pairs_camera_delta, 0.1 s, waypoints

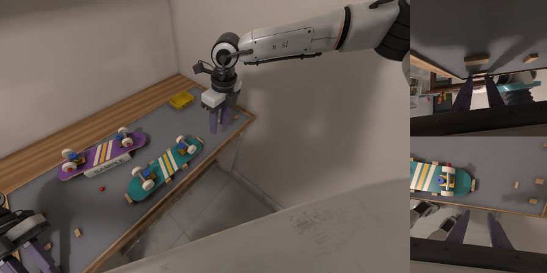R 48 -37 544, 0 62 79, 69 -57 45, 44. L -396 375 371, 63 78 2, 69 -57 45, 29. Base. Camera 1350, 0 -62 -79

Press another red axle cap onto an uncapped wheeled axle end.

R: position x=+0 y=+0 z=+0 | L: position x=+0 y=+0 z=+0 rotation rx=+0.1 ry=-0.1 rz=+0.1 grip=-29 | base forward=+0 left=+0 turn_left=+0.0
